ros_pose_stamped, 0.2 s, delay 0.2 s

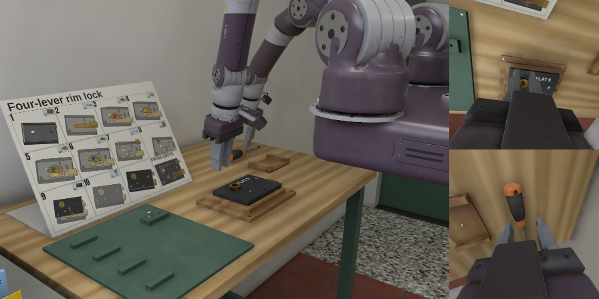R 621 -323 49, 26 -6 -97, 97 4 25, 50. L 454 -2 90, 17 -8 -98, -1 -100 8, 20. Base. Camera -158 789 424, 58 -76 -29, -79 -61 1
right_pose: {position: {x: 0.6215, y: -0.3227, z: 0.0490}, orientation: {x: 0.689, y: 0.713, z: 0.069, w: 0.112}}
right_gripper: {position: 0.0497}
left_pose: {position: {x: 0.4542, y: -0.0025, z: 0.0897}, orientation: {x: 0.995, y: -0.003, z: 0.086, w: 0.042}}
left_gripper: {position: 0.0199}
base: {forward: 0.0000, left: 0.0000, turn_left: 0.000}

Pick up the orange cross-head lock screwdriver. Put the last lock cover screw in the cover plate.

right_pose: {position: {x: 0.6212, y: -0.3229, z: 0.0492}, orientation: {x: 0.689, y: 0.713, z: 0.069, w: 0.112}}
left_pose: {position: {x: 0.4787, y: 0.0910, z: 0.0834}, orientation: {x: 0.995, y: -0.002, z: 0.095, w: 0.023}}
base: {forward: -0.0002, left: 0.0001, turn_left: 0.000}
